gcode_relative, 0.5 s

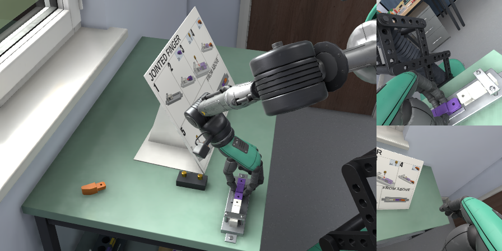R 357 73 400, 0 0 -100, 100 0 0, 96, tips 15 -12 123, 21 106 124, 4 106 125, -13 107 122, -28 104 102. L 216 418 32, 0 0 -100, 75 66 0, 13, tips 14 -31 124, 23 -59 126, 6 -59 125, -10 -42 56, -22 -41 51. Base. Camera -305 963 779, 64 -47 -61, -58 -81 2

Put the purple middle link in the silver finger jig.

T2 G91 G1 X-7.0 Y9.4 Z0.6 A0.0 B0.0 C0.2 S0.2
